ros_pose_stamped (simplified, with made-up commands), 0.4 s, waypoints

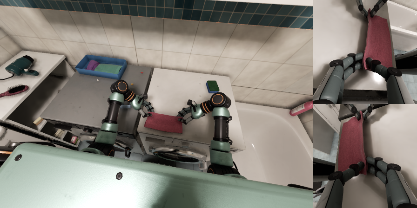R 429 -83 876, -12 66 -74, 98 -6 -21, 3, tips 0 -9 143, 12 11 146, -12 11 145. L 436 93 877, -13 -67 -73, -98 -2 19, 4, tips 0 10 143, 12 -11 146, -12 -11 145. Base. Head 9 57. Camera 122 10 1486, 53 8 -84, 15 -99 0
right_pose: {position: {x: 0.4291, y: -0.0833, z: 0.8764}, orientation: {x: -0.706, y: -0.610, z: -0.185, w: 0.309}}
right_gripper: {position: 0.0033}
right_thumb: {thumb_x: 0.0000, thumb_y: -0.0092, thumb_z: 0.1428}
right_index: {index_x: 0.0115, index_y: 0.0115, index_z: 0.1457}
right_middle: {middle_x: -0.0115, middle_y: 0.0108, middle_z: 0.1446}
left_pose: {position: {x: 0.4357, y: 0.0927, z: 0.8770}, orientation: {x: 0.687, y: -0.627, z: 0.190, w: 0.314}}
left_gripper: {position: 0.0036}
left_thumb: {thumb_x: 0.0000, thumb_y: 0.0100, thumb_z: 0.1430}
left_index: {index_x: 0.0115, index_y: -0.0109, index_z: 0.1462}
left_middle: {middle_x: -0.0115, middle_y: -0.0105, middle_z: 0.1445}
base: {forward: 0.0000, left: 0.0000, turn_left: 0.000}
head: {pan: 0.149, tilt: 1.001}

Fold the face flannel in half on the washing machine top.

right_pose: {position: {x: 0.4325, y: -0.0841, z: 0.9083}, orientation: {x: -0.703, y: -0.608, z: -0.212, w: 0.302}}
right_gripper: {position: 0.0407}
right_thumb: {thumb_x: 0.0000, thumb_y: -0.0294, thumb_z: 0.1459}
right_index: {index_x: 0.0115, index_y: 0.0285, index_z: 0.1463}
right_middle: {middle_x: -0.0115, middle_y: 0.0281, middle_z: 0.1468}
left_pose: {position: {x: 0.4385, y: 0.0932, z: 0.9087}, orientation: {x: 0.686, y: -0.625, z: 0.216, w: 0.305}}
left_gripper: {position: 0.0407}
left_thumb: {thumb_x: 0.0000, thumb_y: 0.0298, thumb_z: 0.1458}
left_index: {index_x: 0.0115, index_y: -0.0276, index_z: 0.1469}
left_middle: {middle_x: -0.0115, middle_y: -0.0277, middle_z: 0.1469}
base: {forward: 0.0000, left: 0.0002, turn_left: 0.000}
head: {pan: 0.147, tilt: 1.000}
